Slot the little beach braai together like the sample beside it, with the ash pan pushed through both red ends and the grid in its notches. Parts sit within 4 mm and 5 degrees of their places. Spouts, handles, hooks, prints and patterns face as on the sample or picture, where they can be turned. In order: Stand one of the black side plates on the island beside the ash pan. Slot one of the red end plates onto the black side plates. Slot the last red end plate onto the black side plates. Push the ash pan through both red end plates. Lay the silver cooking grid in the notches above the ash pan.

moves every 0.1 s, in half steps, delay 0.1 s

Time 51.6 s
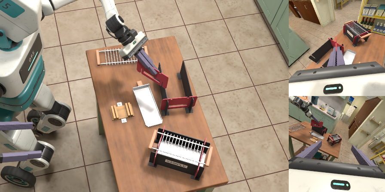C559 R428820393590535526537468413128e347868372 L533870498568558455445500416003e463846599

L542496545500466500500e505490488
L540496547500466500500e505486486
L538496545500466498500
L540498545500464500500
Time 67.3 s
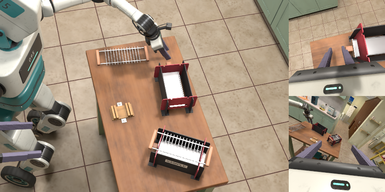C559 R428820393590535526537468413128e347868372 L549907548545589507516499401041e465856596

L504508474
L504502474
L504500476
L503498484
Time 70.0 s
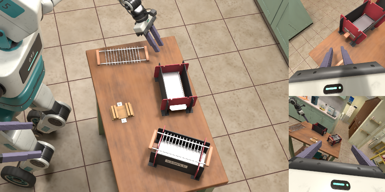C559 R428820393590535526537468413128e347868372 L538901554550579465453491412034e445859622

L483506511493534490500
L483506513495534490500
L481506514495536492500
L481506512493536492500
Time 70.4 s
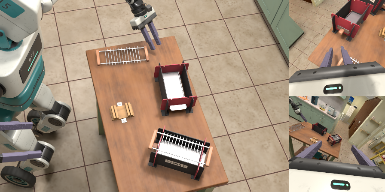C559 R428820393590535526537468413128e347868372 L534902557544574449431491428034e439860627

L481506513493536490500
L481506515495536490500
L479504514495536490500
L479504514493534492500
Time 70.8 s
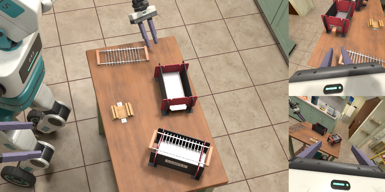C559 R428820393590535526537468413128e347868372 L530903559535569437416493447034e437861628

L479506514493534492500e508502495
L479506514495536490500
L479504514495534490500
L481508512493530492500
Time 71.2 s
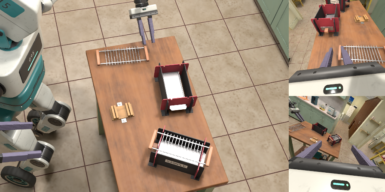C559 R428820393590535526537468413128e347868372 L525904563519564425404498474034e438863627

L488518501496520494500
L495526490500512498500
L499518490
hold
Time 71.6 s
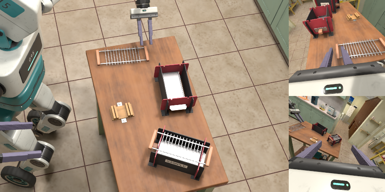C559 R428820393590535526537468413128e347868372 L523908562512562422401500484034e440865625

L500502500
hold
L500504498
L503522486
L504542474
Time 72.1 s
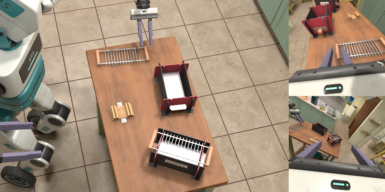C559 R428820393590535526537468413128e347868372 L523909562513562422401500484034e441865625

L504548472
L504538478
L503522488
hold
